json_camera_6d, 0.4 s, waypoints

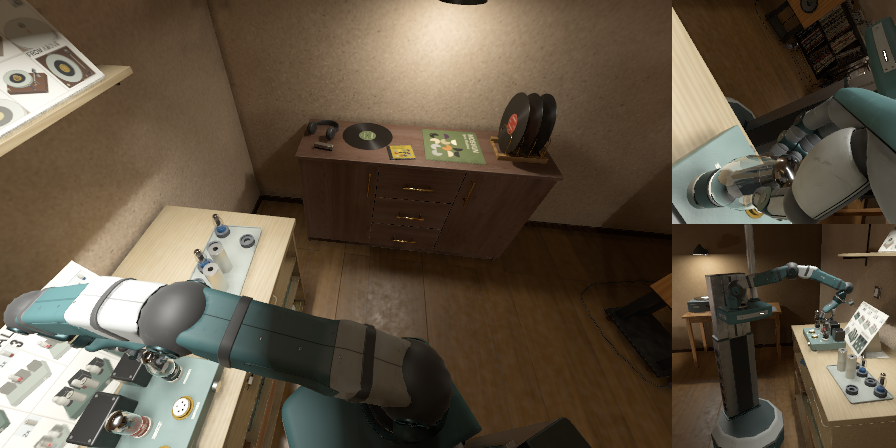R -429 308 648, 2 81 59, 99 -8 7, 28, tips 16 23 124, 22 67 125, 5 67 125. Base. Camera 1705, 0 -66 -75
{"arm": {"position": [-0.429, 0.308, 0.648], "rotation": [-0.105, -0.586, 0.804, 0.994, -0.079, 0.073], "gripper": 0.028, "thumb": [0.016, 0.023, 0.124], "index": [0.022, 0.067, 0.125], "middle": [0.005, 0.067, 0.125]}, "base": [0.000, 0.000, 0.000]}

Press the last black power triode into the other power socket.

{"arm": {"position": [-0.429, 0.318, 0.655], "rotation": [-0.101, -0.590, 0.801, 0.995, -0.079, 0.067], "gripper": 0.014, "thumb": [0.017, 0.046, 0.117], "index": [0.020, 0.053, 0.121], "middle": [0.005, 0.060, 0.122]}, "base": [0.000, 0.000, 0.001]}
